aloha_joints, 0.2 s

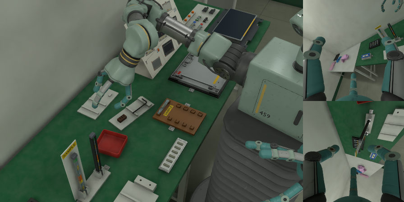R joints -18 102 45 129 121 -114 10, 409 -452 1125, 49 -27 -83, 35 93 -10, 81, tips 0 -48 147, 42 24 147, -42 24 147. L joints 80 49 -43 144 -139 66 -74, 430 53 1255, 61 -79 -11, -78 -56 -28, 142, tips 0 82 147, 71 -41 147, -71 -41 147. Torso joints 339. Base. Camera 894 127 1881, -54 -44 -72, -63 78 0
[1.388, 0.861, -0.752, 2.505, -2.425, 1.149, -1.286, 1.00, 0.000, 0.082, 0.147, 0.071, -0.041, 0.147, -0.071, -0.041, 0.147, -0.320, 1.784, 0.788, 2.244, 2.108, -1.992, 0.174, 0.57, 0.000, -0.048, 0.147, 0.042, 0.024, 0.147, -0.042, 0.024, 0.147, 0.339, 0.000, 0.000, 0.000]

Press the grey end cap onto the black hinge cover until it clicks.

[1.388, 0.861, -0.752, 2.505, -2.425, 1.149, -1.285, 1.00, 0.000, 0.082, 0.147, 0.071, -0.041, 0.147, -0.071, -0.041, 0.147, -0.310, 1.779, 0.783, 2.263, 2.105, -2.003, 0.190, 0.56, 0.000, -0.048, 0.147, 0.042, 0.024, 0.147, -0.042, 0.024, 0.147, 0.339, 0.000, 0.000, 0.000]
